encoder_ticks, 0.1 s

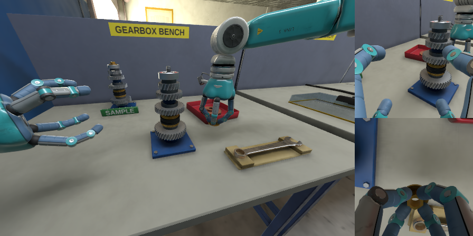R joints 64 70 -69 117 -97 80 18, 400 -291 82, 0 0 -100, -73 -69 0, 15, tips 0 -12 122, 14 0 122, 0 16 122, -14 0 121. L joints 33 46 -53 117 -126 4 -47, 437 30 170, 43 -90 -1, -64 -31 70, 90, tips 0 52 123, 51 0 123, 0 -51 124, -51 0 123. Torso joints 437. Base. Camera 158 -41 258, 79 -40 -46, -45 -89 0
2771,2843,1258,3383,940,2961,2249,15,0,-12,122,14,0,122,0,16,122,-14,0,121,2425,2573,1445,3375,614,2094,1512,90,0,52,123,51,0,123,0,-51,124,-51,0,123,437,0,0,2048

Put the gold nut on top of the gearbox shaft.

2815,2850,1279,3390,989,2998,2092,0,0,1,115,-5,0,111,0,-2,112,5,0,110,2425,2573,1446,3376,614,2094,1513,90,0,52,123,52,0,123,0,-51,124,-52,0,123,437,0,0,2048
